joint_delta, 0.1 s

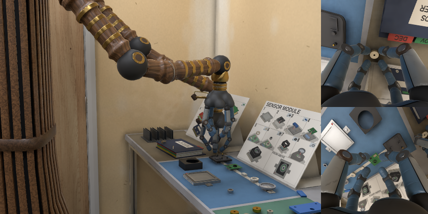R joints 20 37 -59 73 32 -93 11, 719 -89 159, -1 1 -100, 92 39 0, 40, tips 0 -30 179, 30 0 179, 0 29 178, -30 0 179. L joints -36 48 82 44 -54 -66 -28, 749 128 31, 0 0 -100, -97 25 0, 35, tips 0 28 179, 28 0 179, 0 -27 179, -28 0 179. Torso joints 683. Base. Camera 419 -1686 525, 3 99 -16, 100 -3 0

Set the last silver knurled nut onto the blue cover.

R500500500500500500500501t500500500i500500500m500500500r500500500 L517497492470496515512501t500501500i500500500m499501501r499500500 B500500500
